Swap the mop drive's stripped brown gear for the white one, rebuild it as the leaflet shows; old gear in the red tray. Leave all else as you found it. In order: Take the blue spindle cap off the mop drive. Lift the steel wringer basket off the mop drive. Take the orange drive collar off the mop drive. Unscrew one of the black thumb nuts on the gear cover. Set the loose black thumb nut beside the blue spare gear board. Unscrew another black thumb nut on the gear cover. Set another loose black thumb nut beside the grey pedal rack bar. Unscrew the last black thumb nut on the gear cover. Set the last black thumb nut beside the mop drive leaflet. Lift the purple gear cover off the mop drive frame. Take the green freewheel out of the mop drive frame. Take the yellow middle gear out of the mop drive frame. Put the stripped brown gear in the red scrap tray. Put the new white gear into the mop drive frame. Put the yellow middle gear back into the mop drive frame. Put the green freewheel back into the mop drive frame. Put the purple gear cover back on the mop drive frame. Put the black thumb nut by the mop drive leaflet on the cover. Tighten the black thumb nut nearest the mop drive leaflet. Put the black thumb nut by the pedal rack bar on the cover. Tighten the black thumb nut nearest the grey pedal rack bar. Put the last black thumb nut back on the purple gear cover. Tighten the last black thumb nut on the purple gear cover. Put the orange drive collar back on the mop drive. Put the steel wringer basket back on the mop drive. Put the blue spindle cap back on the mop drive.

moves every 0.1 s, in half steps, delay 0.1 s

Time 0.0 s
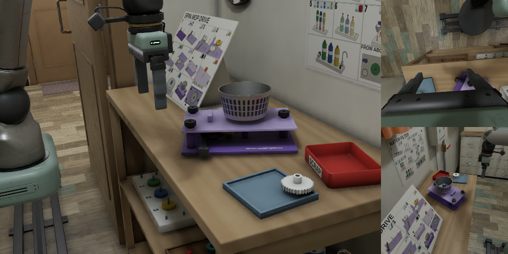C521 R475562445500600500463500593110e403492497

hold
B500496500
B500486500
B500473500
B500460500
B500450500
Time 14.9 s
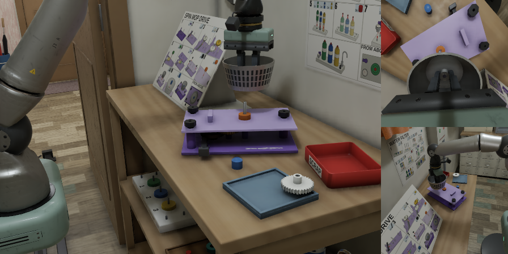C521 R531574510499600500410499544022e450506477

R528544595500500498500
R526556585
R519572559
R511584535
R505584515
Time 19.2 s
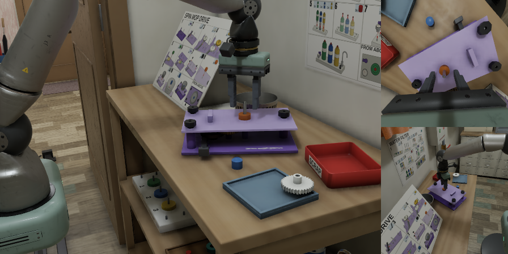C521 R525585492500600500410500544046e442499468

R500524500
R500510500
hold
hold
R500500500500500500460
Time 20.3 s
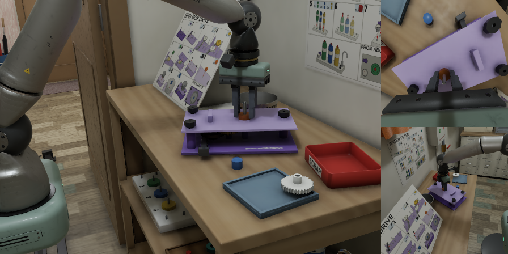C521 R525589492500600500410500544027e444500468

R500436500
R502426498
R506444487
R511470472
R521502449
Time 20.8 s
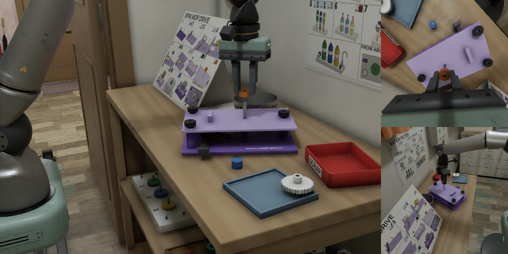C521 R526574491500600500410500544027e440498467

R530526429
R534542420
R534548418
R532554421e534524465
R529562427
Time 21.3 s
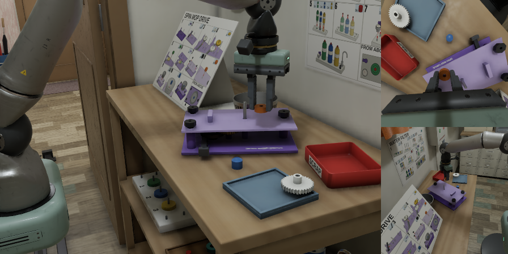C521 R534581472500600500410500544027e446502461

R523568447
R516572466
R507568482
R501560494
R500542500
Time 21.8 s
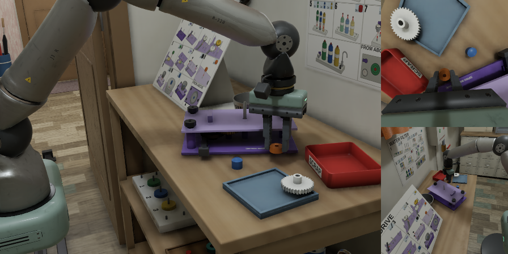C521 R539601459500600500410500544027e455509455

R500524502
hold
R500502502
hold
R500502500
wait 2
R500502500500500500519
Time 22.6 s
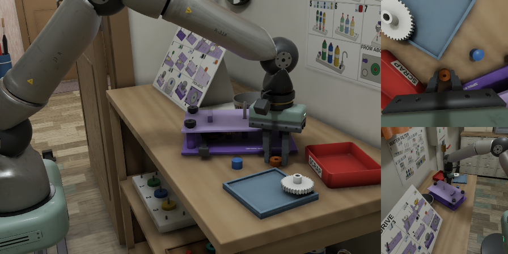C521 R539605460500600500410500544027e456510455

hold
hold
hold
R500488500
R500466500
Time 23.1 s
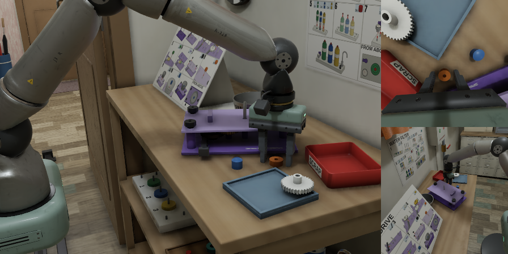C521 R539605460500600500410500544046e456510455

R500442502500506500500
R501426504500514500500
R504428511500534500500
R507444517500558500500
R509462525500576500494
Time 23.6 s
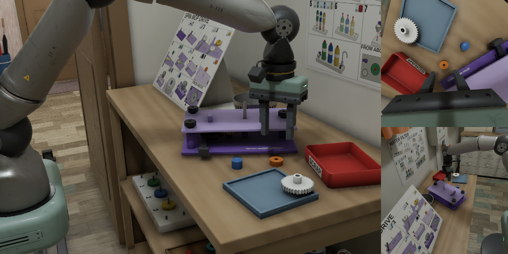C521 R540589461500600500420500560046e452506457

R509478529500588500500
R510486531500594502500
R510492531500596502500
R510492531500596500500
R510490531500596498500
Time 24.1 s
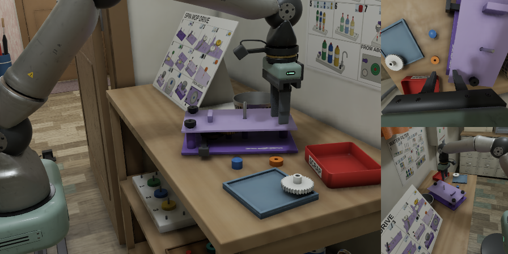C521 R542584470500600500494500600040e453507465

R510490531500596500500
R510490531500596500500
R512492530500596500500
R510490531500596500500
R510492531500596500500
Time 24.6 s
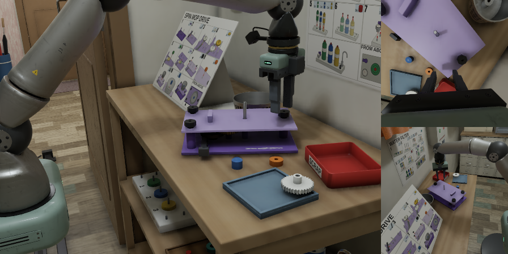C521 R545580479500600500581500558040e456511475

R510490531500596500500
R510490531500596500500
R510492531500596500500
R509496529500594498500
R509506527500586500500
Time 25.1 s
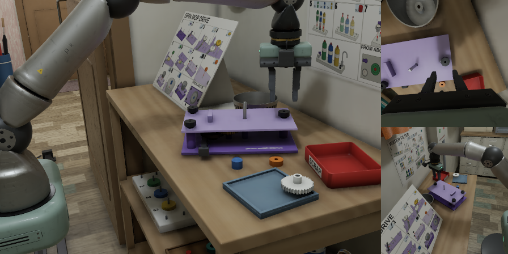C521 R548578487500600500596500471040e458515484

R508516523500568500500
R505526513500542500500
R501524506500520500500
hold
hold
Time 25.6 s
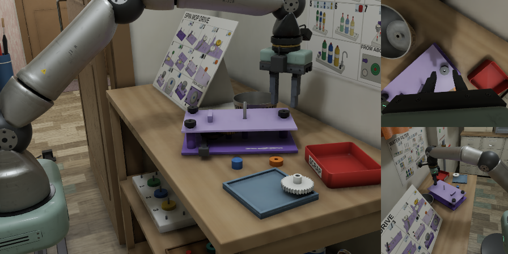C521 R549583491500600500579500439040e459518487

hold
hold
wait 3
R500506500500484500500
R500512502500470500500
R500520502500470500500
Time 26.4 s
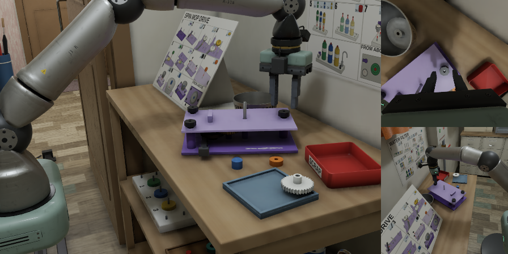C521 R549584491500600500586500448040e459518487

R500526502500478500500
R500524500
R500518500
R500510500
R500504500500500500460
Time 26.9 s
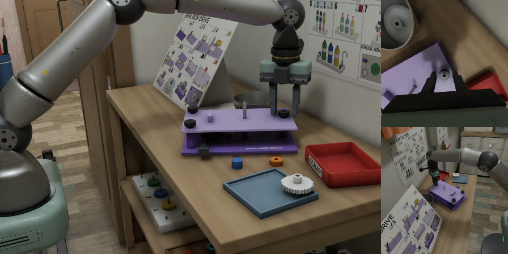C521 R549589491500600500590500457040e460518487

hold
hold
hold
R500500500500496500500
R500500500500474500500
R500500500500446500500
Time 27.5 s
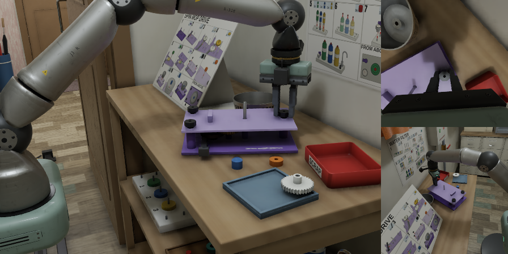C521 R549590491500600500591500458025e460518487

R500500500500416500500
R500500500502394500500
R500500500502386500500
R500500500500384500500
R500500500500382500500
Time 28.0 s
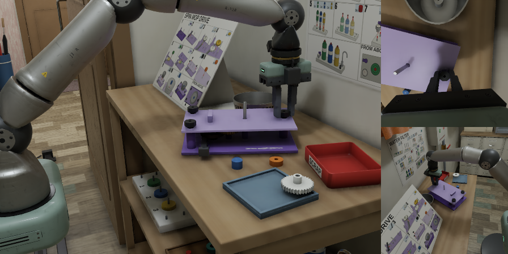C521 R549590491500600500593500537025e460517482

R500500500500382500500
R500500500500384500500
R500500500500384500500
R500500502500384500500
R500500502500382502500
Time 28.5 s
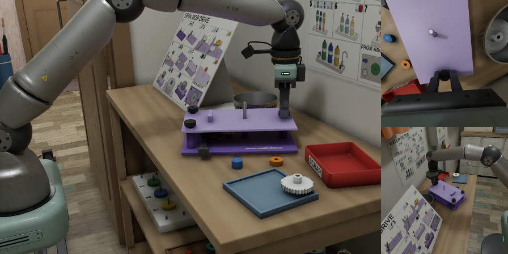C521 R549590491500600500507500600025e461516475

R500500502500382502500
R500500502500384500500
R500500502500384500500
R500500502500382500500
R500500502500382500500
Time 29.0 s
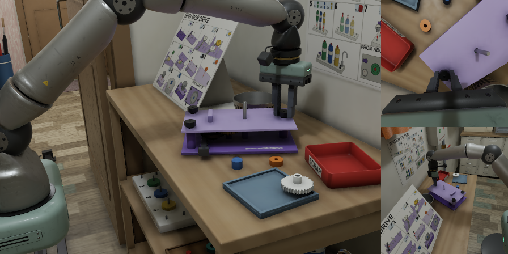C521 R549589491500600500408500540025e463516468

R500500502500384500500
R500500502500384500500
R500500502500382500500
R500500502500382500500
R500500502500386500500
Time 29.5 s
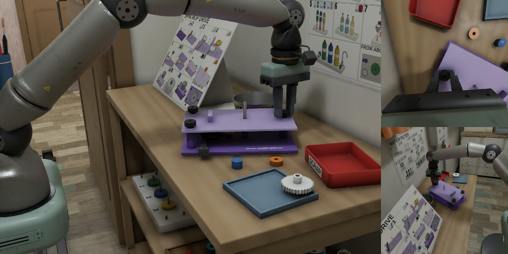C521 R549589491500600500417500444025e464517463

R500500502500408500500
R500500502500432500500
R500500502500462500500
hold
hold
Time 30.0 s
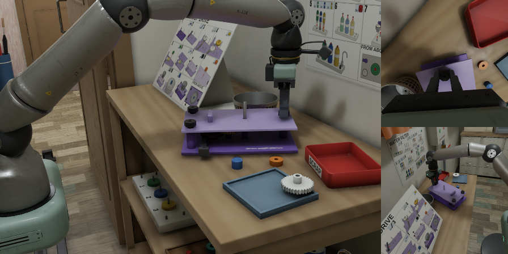C521 R549589491500600500479500402025e465519459

R500500502500502500511
hold
R500500500
hold
R500500498500506500500
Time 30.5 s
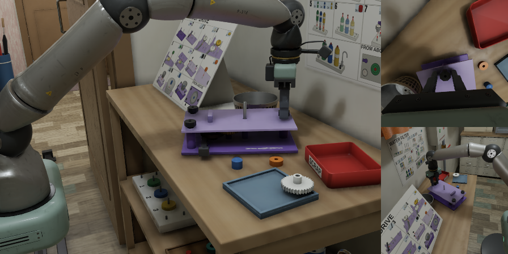C521 R549589491500600500478500402036e465519459

R500500500500532500500
R500500500500564500500
R500500500500590500500
R500500500500608500500
R500500500500616500500
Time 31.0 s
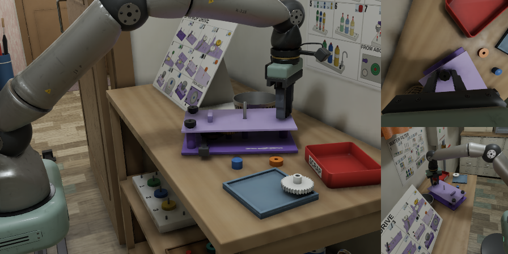C521 R549589491500600500439500421036e464518461

R500500500500616500500
R498500500500616500500
R500500502500616502500
R500500500500618502500
R500502500500618500500
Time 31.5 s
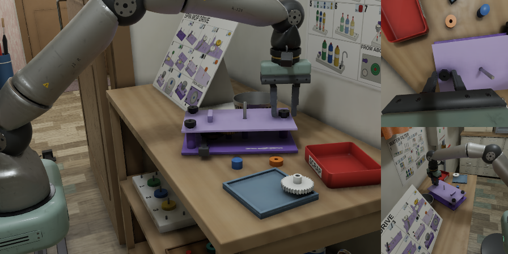C521 R549589491500600500402500520036e463516468

R500500500500616500500
R500500500500616500500
R500500500500616500500
R500498500500618500500
R500500500500618500500
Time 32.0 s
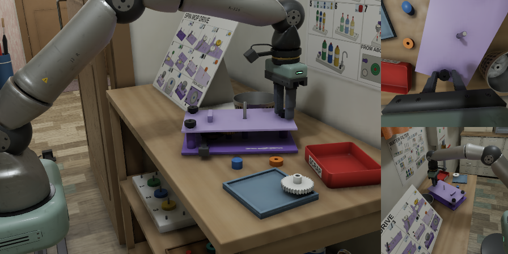C521 R549589491500600500475500597036e461516474

R500500500500616500500
R500500500500616500500
R500500500500616500500
R500500500500616500500
R500502500500616500500
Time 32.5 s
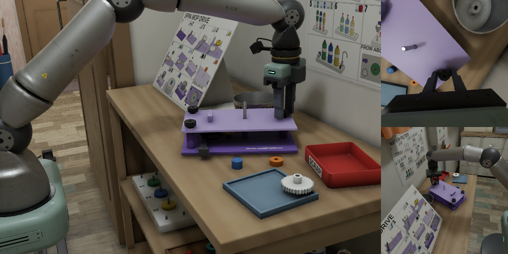C521 R549589491500600500576500565036e460516481

R500502500500616500500
R500500500500618500500
R500498500500616500500
R500500500500614500500
R500500500500600500500
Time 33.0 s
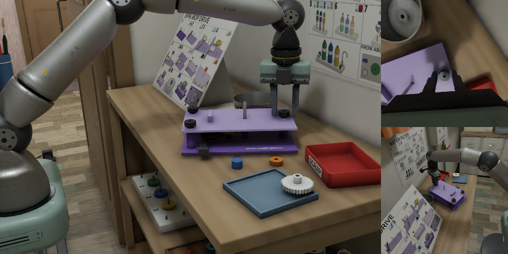C521 R549589491500600500592500460036e460518487

R500500500500578500500
R500500500500544500500
R500500500500514500500
hold
hold
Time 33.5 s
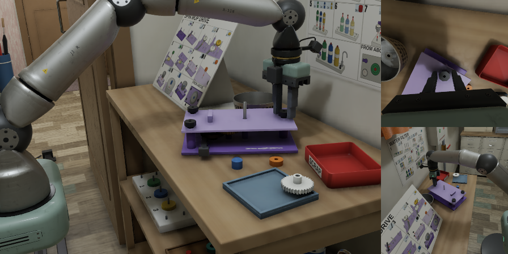C521 R549589491500600500553500415036e459520490

R500502500500500500464
hold
R500500500
hold
R500500500500494500500
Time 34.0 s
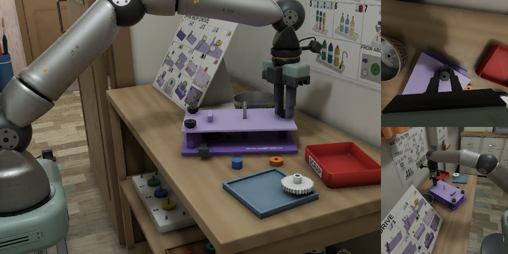C521 R549589491500600500553500415025e459520490

R500500500500468500500
R500500500500436500500
R500500500500408500500
R500500500500392500500
R500500500500384500500
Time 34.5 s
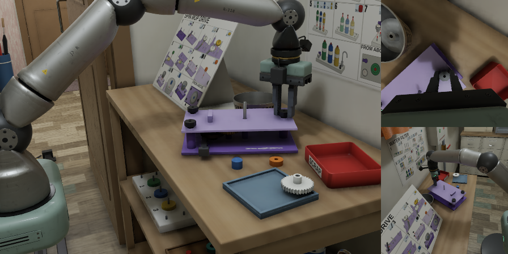C521 R549589491500600500590500456025e460518486

R500500500500384500500
R500500500500384500500
R500500500500382500500
R500500500500382500500
R500500500500384500500
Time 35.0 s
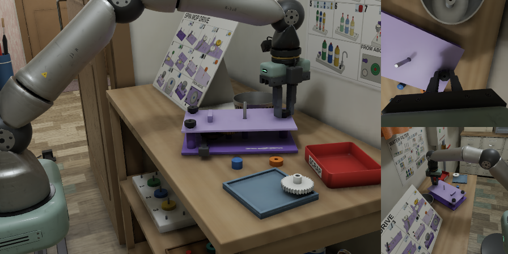C521 R549589491500600500585500552025e460517481

R502500500500384500500
R502500500500384500500
R502500500500384500500
R502500502500382500500
R502500502500382500500
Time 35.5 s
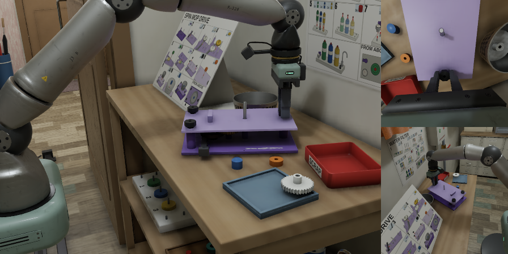C521 R549589491500600500480500598025e461516473

R502500502500384500500
R502500502500384500500
R500500502500384500500
R500500502500384500500
R500500502500382500500
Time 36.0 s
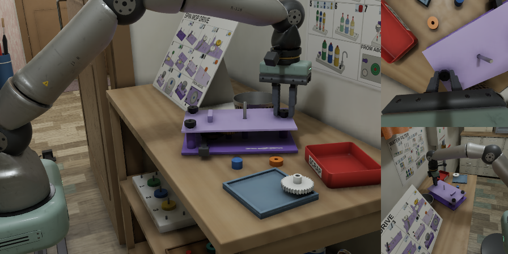C521 R549589491500600500406500535025e462516468

R500500502500382500500
R500500502500384500500
R500500502500384500500
R500500502500386500500
R500500502500400500500
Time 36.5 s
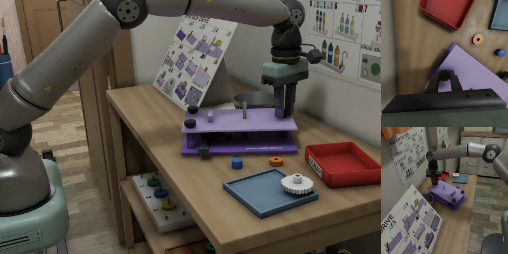C521 R549589491500600500428500431025e464518462

R500500502500420500500
R500500502500456500500
R500500502500486500500
hold
hold
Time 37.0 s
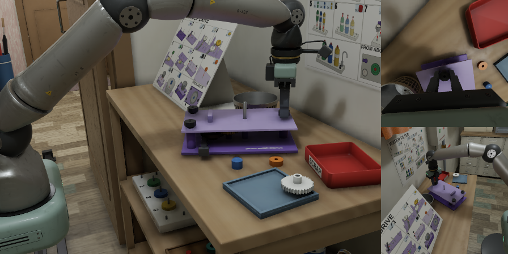C521 R549589491500600500479500402025e465519459

R500500502500502500511
hold
hold
hold
R500500498500518500500
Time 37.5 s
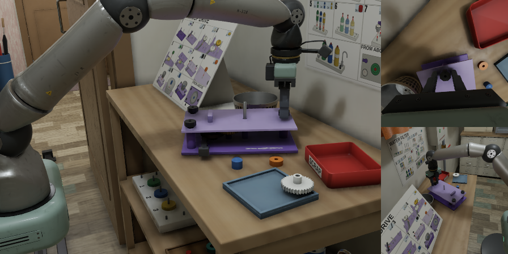C521 R549589491500600500478500402036e465519459

R500500498500548500500
R498500500500578500500
R498500500500602500500
R500500500500612500500
R502500500500616500500
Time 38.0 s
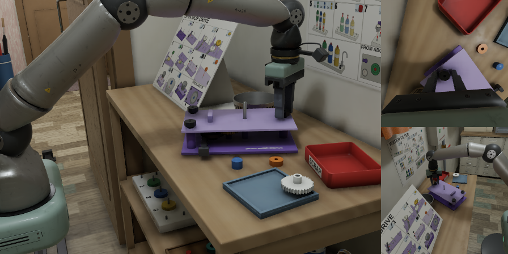C521 R549589491500600500430500428036e464517462

R500500500500616500500
R500500500500616500500
R500500500500618500500
R500500500500618500500
R500500500500616500500
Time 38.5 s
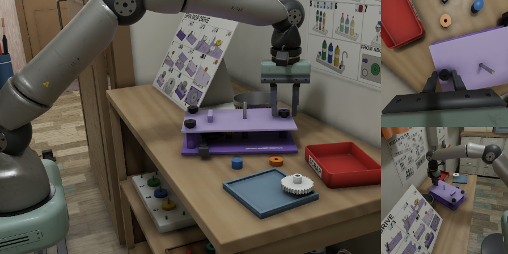C521 R549589491500600500405500531036e462516469

R500500500500616500500
R500500500500616500500
R500500500500616500500
R500500500500616500500
R500500500500618500500
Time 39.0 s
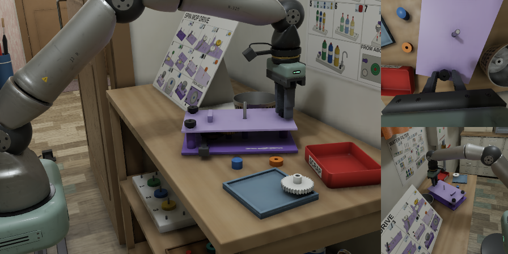C521 R549589491500600500486500599036e461516475

R500500500500618500500
R500500500500616500500
R500500500500616500500
R500502500500616500500
R500502500500616500500
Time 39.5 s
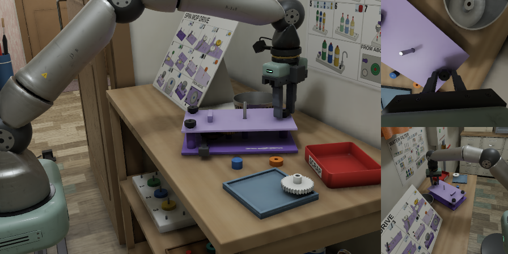C521 R549589491500600500583500556036e460517481

R500500500500618500500
R500498500500618498500
R500500500500616498500
R500500500500606500500
R500502500500590500500
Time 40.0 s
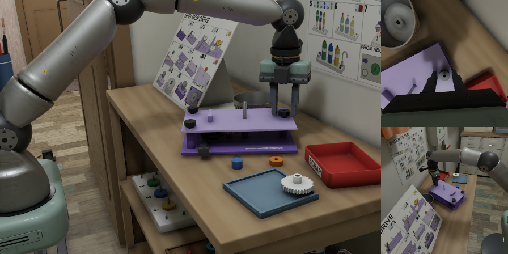C521 R549589491500600500586500450036e459518488

R500500502500562500500
R500500500500528500500
hold
hold
hold
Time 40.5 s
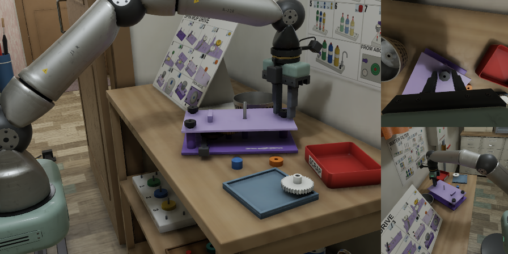C521 R549589491500600500553500415036e459520490

R500500500500500500464
hold
hold
hold
R500500500500482500500
R500500500500452500500
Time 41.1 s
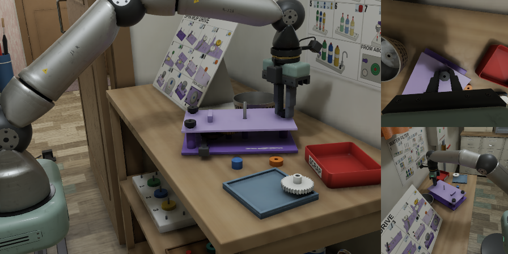C521 R549589491500600500553500415025e459520490

R500500500500422500500
R500500500500398500500
R500500500500388500500
R500500500500384500500
R500500500500382500500
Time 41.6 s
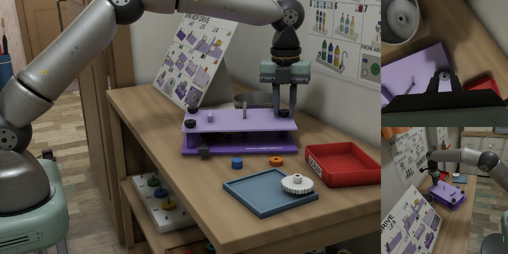C521 R549589491500600500597500477025e460518486

R500500500500384500500
R500500500500384500500
R500500500500382500500
R502500500500382500500
R502500500500384500500
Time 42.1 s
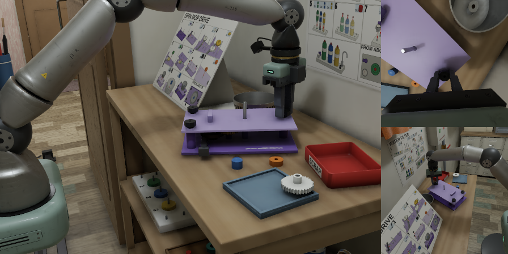C521 R549589491500600500554500584025e460516478

R502500500500384500500
R502500500500382500500
R502500502500384500500
R502500502500384500500
R502500502500382500500
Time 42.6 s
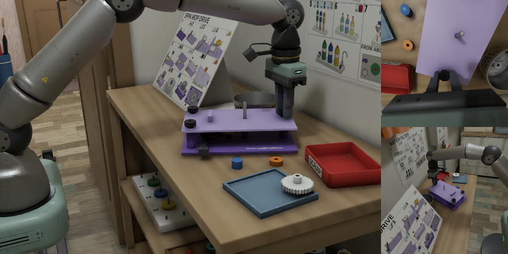C521 R549589491500600500458500591025e461516473

R502500502500384500500
R500500502500384500500
R500500502500384500500
R500500502500382500500
R500500502500382500500
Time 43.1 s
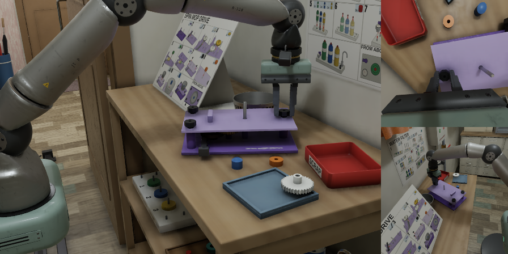C521 R549589491500600500400500491025e463517466

R500500502500384500500
R500500502500384500500
R500500502500392500500
R500500502500408500500
R500500502500438500500
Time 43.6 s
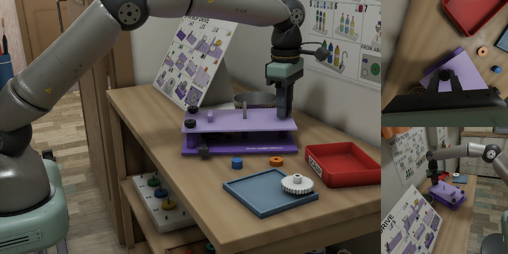C521 R549589491500600500452500412025e465518461

R500500502500472500500
hold
hold
R500500500500502500511
hold
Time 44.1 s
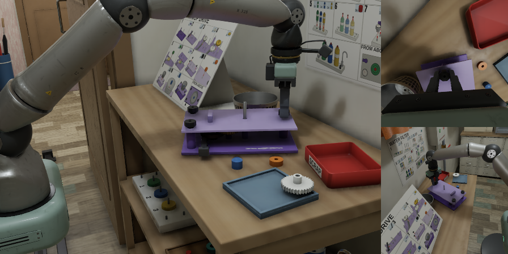C521 R549589491500600500479500402025e465519459

hold
hold
R500500500500506500500
R500500500500532500500
R500500500500564500500
